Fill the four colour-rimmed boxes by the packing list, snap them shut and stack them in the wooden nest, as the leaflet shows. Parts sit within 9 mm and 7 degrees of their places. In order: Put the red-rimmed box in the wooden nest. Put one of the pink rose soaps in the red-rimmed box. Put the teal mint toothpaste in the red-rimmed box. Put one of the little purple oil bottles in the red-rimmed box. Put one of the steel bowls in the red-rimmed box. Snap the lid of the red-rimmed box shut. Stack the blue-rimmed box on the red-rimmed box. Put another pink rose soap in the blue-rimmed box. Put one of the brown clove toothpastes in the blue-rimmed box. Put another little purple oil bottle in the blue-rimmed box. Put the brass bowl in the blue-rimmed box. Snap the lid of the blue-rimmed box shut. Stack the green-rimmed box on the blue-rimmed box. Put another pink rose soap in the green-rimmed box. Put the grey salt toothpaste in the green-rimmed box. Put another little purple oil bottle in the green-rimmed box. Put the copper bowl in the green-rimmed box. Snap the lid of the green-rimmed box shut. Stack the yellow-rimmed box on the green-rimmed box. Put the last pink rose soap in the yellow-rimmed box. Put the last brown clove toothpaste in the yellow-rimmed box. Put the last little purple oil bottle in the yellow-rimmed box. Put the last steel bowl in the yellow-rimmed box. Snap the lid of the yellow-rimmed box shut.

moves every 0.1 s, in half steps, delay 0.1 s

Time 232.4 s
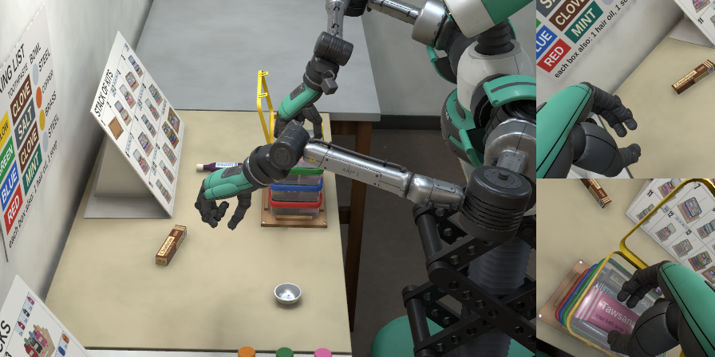C533 R524728641528596502404528501035t515523624i523573625m506573625r490540565l479539559e551673724 L484717558492600503594509467015t515469624i524438625m506438625r490460566l478461560e590684520

R504500500496502486500t500502500i500499500m500498500l500500501
R504500500500500488500t500507499i500496499m500495499r500500499l500500499
R502500500500500490500t500500501i500496500m500497500r500500501l500500501
Rt500503500i500498500m500497500r500500501l501500500
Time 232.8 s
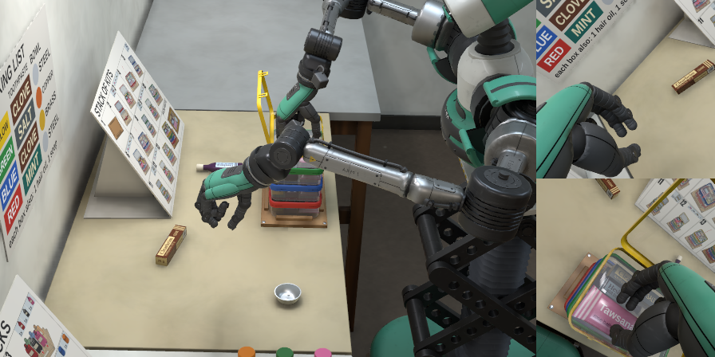C533 R525728641538593499407538501023t515530623i523569625m506568624r490540564l479539558e551675725 L484717558492600503594509467015t515469624i524438625m506438625r490460566l478461560e590684520

Rt500496501i500501501m500500501l500500501
Ri500500501
Ri500499500
R502496500 L498502504t500501500i500499500m500498500
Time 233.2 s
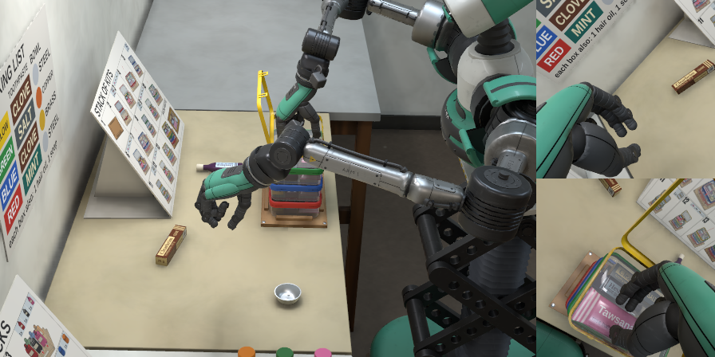C533 R525728641539592499408539501025t515527624i524568626m506567625r490540566l478539560e551676725 L484717558492600503594509467015t515469624i524438625m506438625r490460566l478461560e590684520

R502472500 L490512520
R502446504e508472502 L478524538500500498500t500503500i500497500m500497500
R508438528500496504500 L466538556498500496500
R516442558500492510500 L458546568498498496500t500503500i500497500m500497500
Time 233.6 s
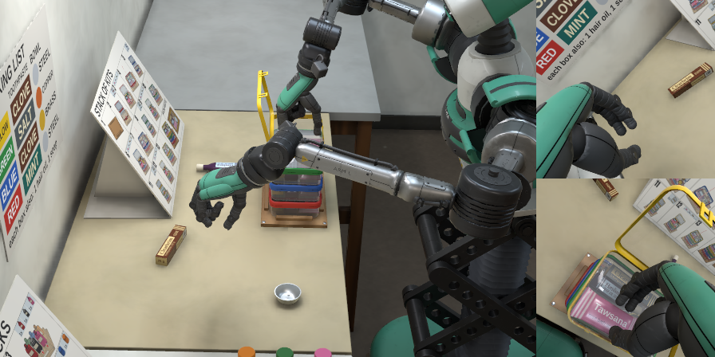C533 R525720642538592499408538500025t515527624i523567625m506567625r490540566l478539560e551673725 L481721564493600503594508467020t515470624i524436625m506436625r490460566l478461560e587683521

R522464586500490512500 L456550574498498496500
R526484602500490512500 L456548576t500503500i500497500m500498500
R522496608500490512500 L456550576498498498500t500502500
R516498608500490514500e582522596 L456552574498498498500t500503500i500497500m500497500e438504552
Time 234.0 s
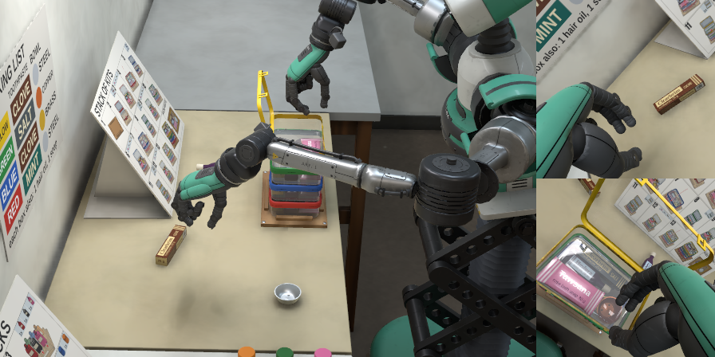C533 R530714661529596501405529494025t515527624i523567625m506567625r490540566l478539560e561672741 L471732579496600501594504468026t515473624i524433625m506433625r490460566l478461560e574683529

R498498608500488514500e588524586 L456550574500498498500e438502558
R480498606500488512500e586530570 L456548572500498498500t500503500i500498500m500497500e444510560
R462500602498490512500e574530556 L456548570498498498500
R446500596498490512500 L460546566498498498500i500498500
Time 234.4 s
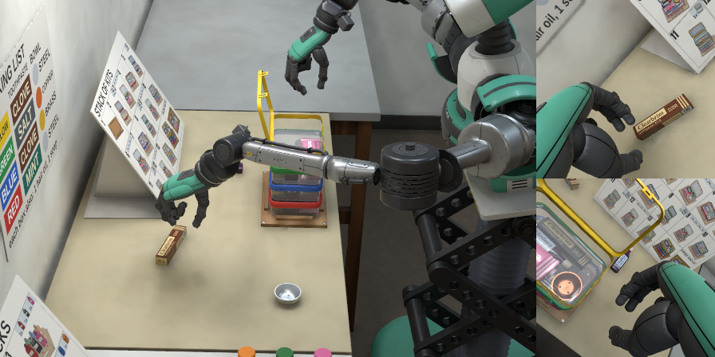C533 R527714683519598503403519485025t515527624i523567625m506567625r490540566l478539560e579678759 L462743595499600501595501469031t515476624i524430625m506430625r490460566l478461560e560685541

R436500588498490514500 L466536554
R430500582498490514500 L474526538500498500500
R424498576498490514500 L488514520
R420498572498490514500
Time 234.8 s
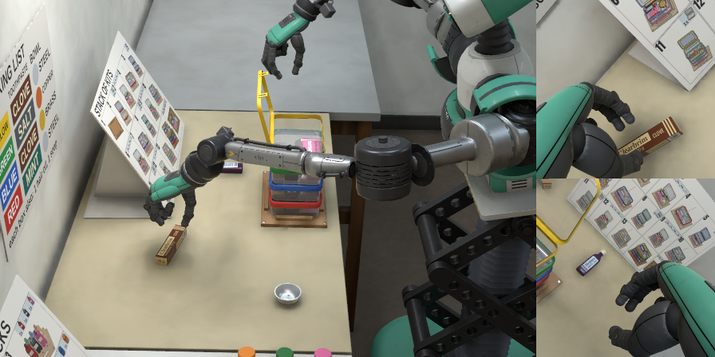C533 R512714702509600502403509478025t515527624i523567625m506567625r490540566l478539560e590683766 L456750606501600500595499470033t515477624i524428625m506429625r490460566l478461560e552689554

R420500572498490514500 L500500500
R420502570498490516500
R422506568496490514500
R428510562496490514500e484500494
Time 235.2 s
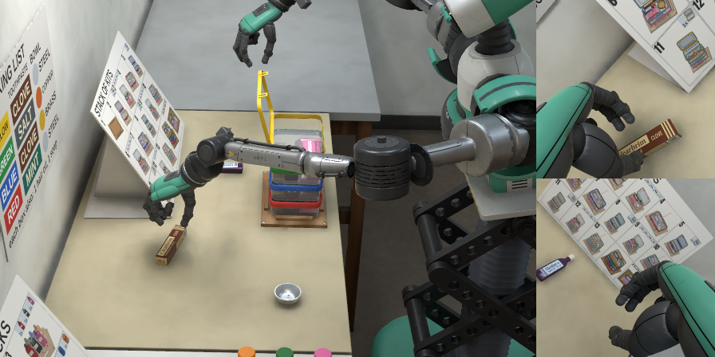C533 R494714717499600500405499470025t515527624i523567625m506567625r490540566l478539560e590685766 L456750606500600500595500470033t515477624i524428625m506429625r490460566l478461560e551689555

R446520544498492512500
R466524526498494510500
R486518510
R496506504
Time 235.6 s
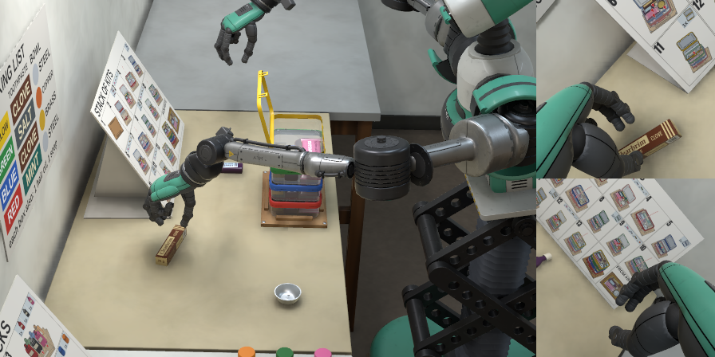C533 R484719726492600497407492465025t515527624i523567625m506567625r490540566l478539560e588686766 L456750606500600500595500470033t515477624i524428625m506429625r490460566l478461560e551689555

hold
hold
hold
hold
L496518492
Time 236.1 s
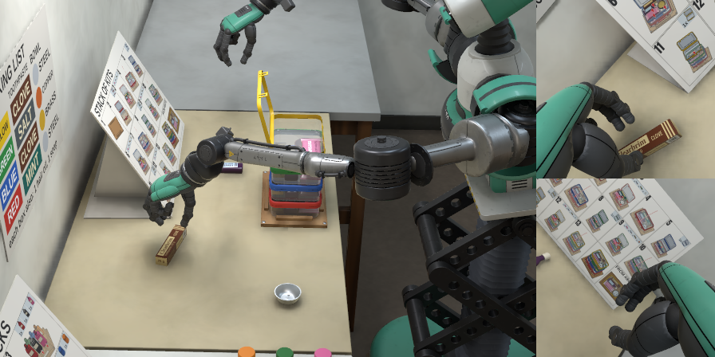C533 R484719726492600497407492465025t515527624i523567625m506567625r490540566l478539560e588687766 L456750606500600500595500470033t515477624i524428625m506429625r490460566l478461560e551689555

L494538486
L496546490
L498538496
L500530500
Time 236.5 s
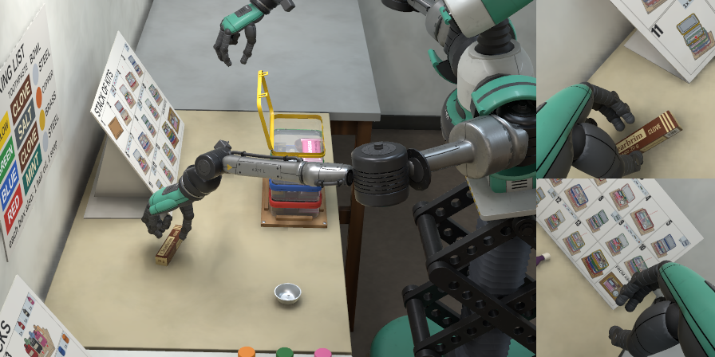C533 R484719726492600497407492465025t515527624i523567625m506567625r490540566l478539560e588687766 L455758604500600500595500470033t515477624i524428625m506429625r490460566l478461560e551693555

L502522500t500497500i500502500m500502500
L502514500t500495500i500507500m500508500
L500508500i500510500m500507500
Lt500496500i500504500
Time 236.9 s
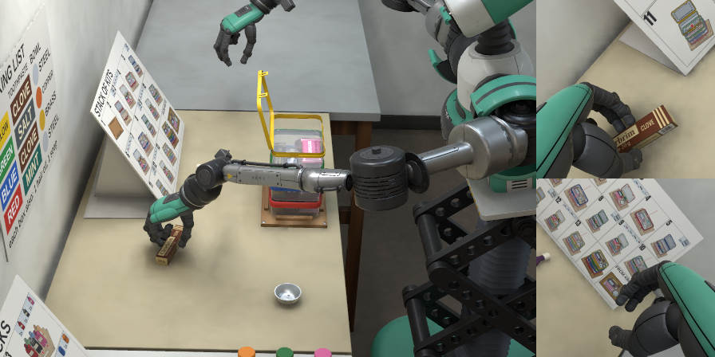C533 R484719726492600497407492465025t515527624i523567625m506567625r490540566l478539560e588687766 L455762604500600500595500470025t515474624i524433625m506434625r490460566l478461560e551695556

Lt500501500i499499500m501500500
Lt501492498i499502499m500503499r500500499l501500499
Lt502484495i499507498m500507497r500500497l501500497
L500498500t502479494i499510498m499510496
L500484500t502481494i499510497r500500497l501500497e500484500
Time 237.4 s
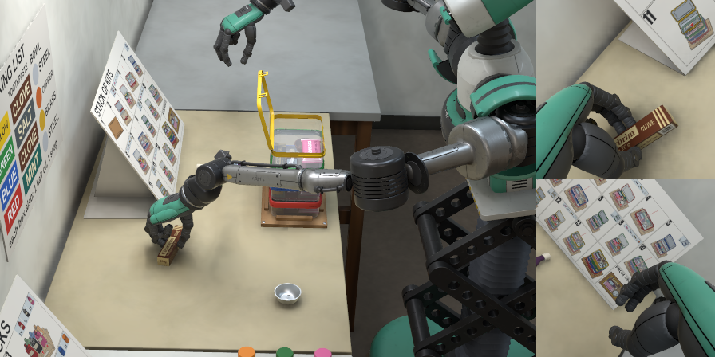C533 R484719726492600497407492465025t515527624i523567625m506567625r490540566l478539560e588687766 L455763604500600500595500470021t515471624i524435625m506436625r490460565l479461558e551696556

L500464500m499511496r500500497l501499497
L500440502500498502500i498510497
L502424500500496506500t502481494m500510496r500499497l500500498
L502406500500494510500l500500498
